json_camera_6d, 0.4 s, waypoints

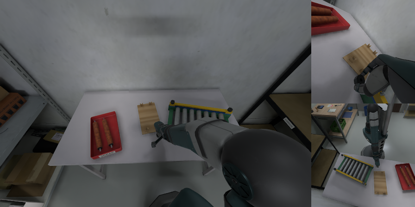R 19 186 731, 0 66 75, -34 -71 62, 13, tips 15 27 124, 16 64 125, 7 45 63. Base. Head 48 49. Camera 742, 0 -66 -75
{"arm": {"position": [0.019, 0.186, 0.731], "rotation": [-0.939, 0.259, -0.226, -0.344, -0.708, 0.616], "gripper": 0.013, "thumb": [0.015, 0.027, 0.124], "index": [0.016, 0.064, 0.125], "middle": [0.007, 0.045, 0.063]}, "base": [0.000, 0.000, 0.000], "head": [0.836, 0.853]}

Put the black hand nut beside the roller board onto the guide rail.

{"arm": {"position": [0.055, 0.145, 0.702], "rotation": [-0.963, 0.201, -0.177, -0.268, -0.727, 0.632], "gripper": 0.000, "thumb": [0.016, 0.046, 0.119], "index": [0.018, 0.045, 0.119], "middle": [0.007, 0.045, 0.063]}, "base": [0.000, 0.000, 0.000], "head": [0.836, 0.853]}
